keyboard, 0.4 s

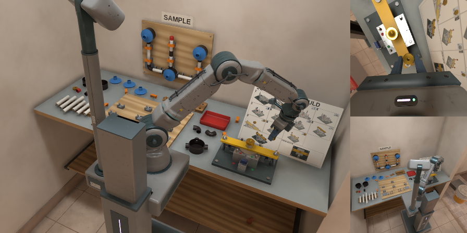R 476 852 1058, -19 97 15, 69 2 72, 32. Base. Camera 1868, 2 58 81, 100 -4 0

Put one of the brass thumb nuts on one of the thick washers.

> d16 f15 s26 i1 q2 x10
